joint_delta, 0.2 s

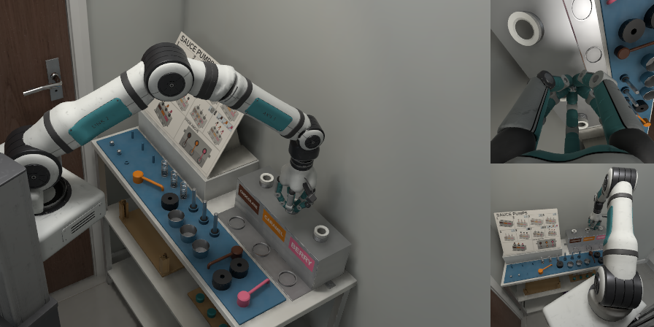R joints 40 50 76 0 55 -125, 561 -411 186, 0 0 -100, 9 100 0, 10, tips 0 -12 146, 13 -4 146, 8 11 146, -8 10 146, -12 -4 145. Torso joints 735. Base. Camera -564 -906 1330, 66 39 -64, 57 -82 9

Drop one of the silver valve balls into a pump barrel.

R533555396498547469490t500508495i489504493m493491494r508489492l511504493 B500500500
